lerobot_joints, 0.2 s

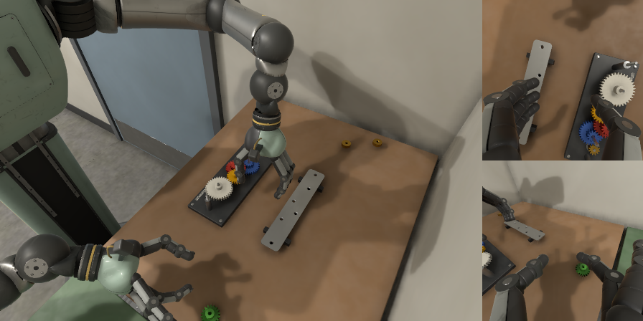R joints 8 32 -33 126 -19 -43 131, 547 -21 963, 74 54 -40, 59 -81 0, 44, tips 0 -32 145, 23 102 129, 0 30 147, -23 102 129. L joints 67 54 -62 98 -84 -3 140, 555 248 940, 12 -30 -95, -98 -19 -7, 81, tips 0 55 145, 23 -45 147, 0 -44 147, -23 -46 147. Torso joints 748. Base. Camera 783 -139 1527, -39 53 -75, 83 55 -5
{"right_j1.pos": 8.5, "right_j2.pos": 31.6, "right_j3.pos": -33.1, "right_j4.pos": 125.9, "right_j5.pos": -19.1, "right_j6.pos": -42.8, "right_j7.pos": 131.3, "right_grip.pos": 35, "right_thumb_x.pos": 0.0, "right_thumb_y.pos": -31.7, "right_thumb_z.pos": 144.9, "right_index_x.pos": 23.0, "right_index_y.pos": 102.2, "right_index_z.pos": 129.1, "right_middle_x.pos": 0.0, "right_middle_y.pos": 30.0, "right_middle_z.pos": 146.7, "right_ring_x.pos": -23.0, "right_ring_y.pos": 102.4, "right_ring_z.pos": 129.3, "left_j1.pos": 67.0, "left_j2.pos": 53.8, "left_j3.pos": -61.7, "left_j4.pos": 98.2, "left_j5.pos": -84.0, "left_j6.pos": -3.3, "left_j7.pos": 140.1, "left_grip.pos": 64, "left_thumb_x.pos": 0.0, "left_thumb_y.pos": 54.7, "left_thumb_z.pos": 145.4, "left_index_x.pos": 23.0, "left_index_y.pos": -44.8, "left_index_z.pos": 146.5, "left_middle_x.pos": 0.0, "left_middle_y.pos": -44.3, "left_middle_z.pos": 146.6, "left_ring_x.pos": -23.0, "left_ring_y.pos": -45.6, "left_ring_z.pos": 146.6, "t1.pos": 748.0, "forward.pos": 0.0, "left.pos": 0.0, "turn_left.pos": 0.0}

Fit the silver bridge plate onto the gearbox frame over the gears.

{"right_j1.pos": 6.7, "right_j2.pos": 32.0, "right_j3.pos": -33.1, "right_j4.pos": 125.7, "right_j5.pos": -15.9, "right_j6.pos": -41.1, "right_j7.pos": 128.8, "right_grip.pos": 36, "right_thumb_x.pos": 0.0, "right_thumb_y.pos": -32.1, "right_thumb_z.pos": 145.2, "right_index_x.pos": 23.0, "right_index_y.pos": 102.2, "right_index_z.pos": 129.0, "right_middle_x.pos": 0.0, "right_middle_y.pos": 30.3, "right_middle_z.pos": 146.8, "right_ring_x.pos": -23.0, "right_ring_y.pos": 102.3, "right_ring_z.pos": 129.0, "left_j1.pos": 79.2, "left_j2.pos": 48.4, "left_j3.pos": -77.2, "left_j4.pos": 90.1, "left_j5.pos": -83.7, "left_j6.pos": -2.0, "left_j7.pos": 136.4, "left_grip.pos": 56, "left_thumb_x.pos": 0.0, "left_thumb_y.pos": 46.1, "left_thumb_z.pos": 145.4, "left_index_x.pos": 23.0, "left_index_y.pos": -40.3, "left_index_z.pos": 146.5, "left_middle_x.pos": 0.0, "left_middle_y.pos": -39.8, "left_middle_z.pos": 146.7, "left_ring_x.pos": -23.0, "left_ring_y.pos": -40.4, "left_ring_z.pos": 146.6, "t1.pos": 747.3, "forward.pos": 0.1, "left.pos": 0.0, "turn_left.pos": 0.0}
